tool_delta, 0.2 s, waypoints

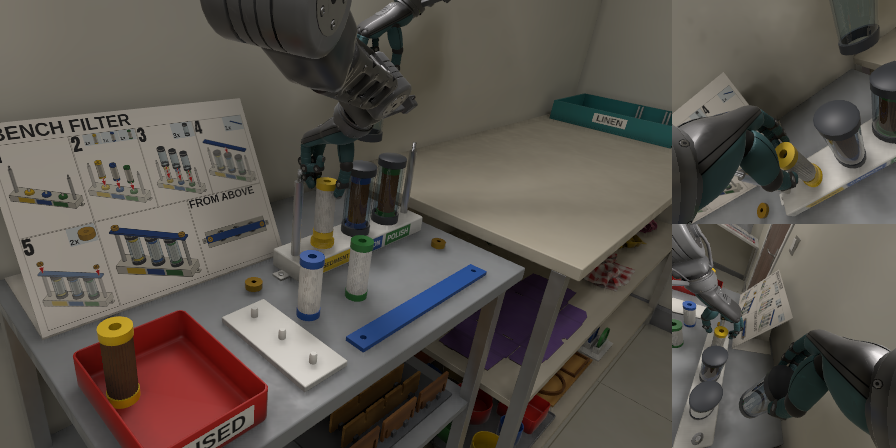R 90 172 1043, 0 100 1, -97 0 -25, 50, tips 14 11 124, 24 75 125, 6 76 125, -10 43 56. L 12 334 837, 0 100 1, 70 0 -71, 44, tips 15 -18 124, 24 -77 126, 6 -76 125, -10 -41 63. Base. Camera 487, 4 44 90, 100 -9 0

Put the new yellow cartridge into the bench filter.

R500500500500500500485t502521497i498490498m500489497r500499500 L501499479500500500477t500488501i500513500m500512500r500501502 B500500500
